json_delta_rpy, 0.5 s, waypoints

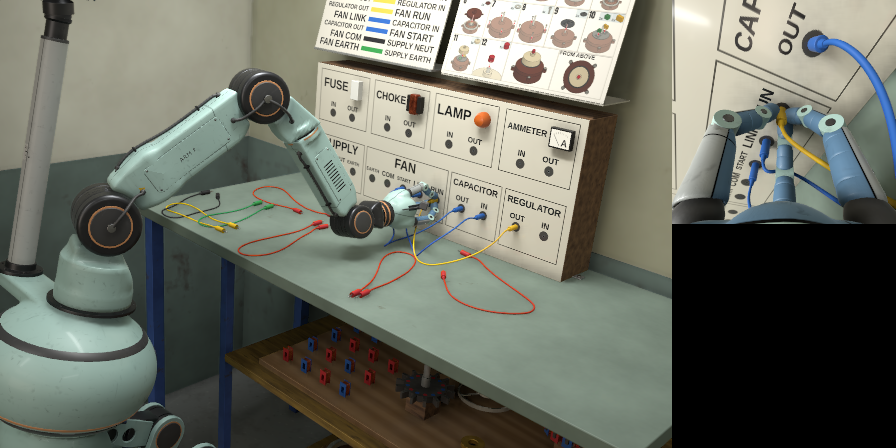R 700 -197 84, 100 -7 2, 2 11 -99, 3, tips 0 -14 146, 5 6 145, -5 4 144. Base. Camera -692 -1259 630, 67 66 -34, 72 -69 7

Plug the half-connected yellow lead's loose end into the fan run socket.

{"arm": {"position": {"x": -2.3, "y": -0.1, "z": -1.3}, "rotation": {"roll": -0.4, "pitch": 0.4, "yaw": -0.1}, "grip": 0.15, "thumb": {"thumb_x": 0.0, "thumb_y": 24.3, "thumb_z": -14.3}, "index": {"index_x": -25.6, "index_y": -17.9, "index_z": -22.4}, "middle": {"middle_x": 24.7, "middle_y": -15.6, "middle_z": -21.2}}, "base": {"forward": 0.1, "left": -0.2, "turn_left": 0.0}}
